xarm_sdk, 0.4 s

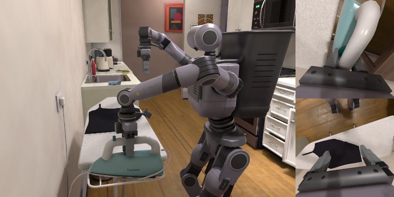R 403 -62 1191, 0 0 -100, 1 100 0, 94. L 509 421 952, 2 5 -100, -27 96 4, 40. Camera 497 1227 1364, -8 -97 -25, -100 8 -1
right.set_servo_cartesian([402.6, -61.8, 1190.7, 179.9, 0.2, 179.4])
right.set_gripper_position(850)
left.set_servo_cartesian([509.1, 421.3, 951.9, 177.5, 1.7, -164.3])
left.set_gripper_position(365)

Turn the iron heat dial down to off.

right.set_servo_cartesian([446.6, -64.7, 1115.6, 179.9, 0.0, 171.4])
right.set_gripper_position(579)
left.set_servo_cartesian([509.1, 421.3, 970.0, 177.5, 1.5, -165.1])
left.set_gripper_position(654)
